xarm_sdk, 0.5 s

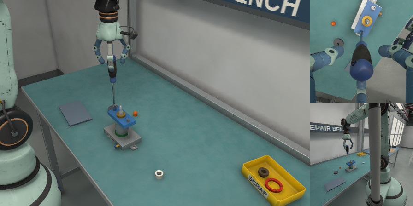R 364 43 1173, 0 -1 -100, -99 12 0, 63, tips 0 -40 147, 34 20 147, -34 20 147. Base. Camera -123 -710 1591, 57 61 -55, 74 -67 3
arm.set_servo_cartesian([364.4, 42.6, 1172.9, -179.9, -0.5, -96.8])
arm.set_gripper_position(379)
arm.move_thumb(0.0, -40.0, 146.6)
arm.move_index(34.4, 19.7, 147.0)
arm.move_middle(-34.1, 19.8, 146.6)
base.move(0.0, 0.0, 0.0)

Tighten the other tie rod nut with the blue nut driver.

arm.set_servo_cartesian([364.2, 42.6, 1173.0, -179.9, -0.5, -97.1])
arm.set_gripper_position(211)
arm.move_thumb(0.0, -24.6, 146.7)
arm.move_index(20.6, 11.7, 147.0)
arm.move_middle(-21.2, 12.4, 146.7)
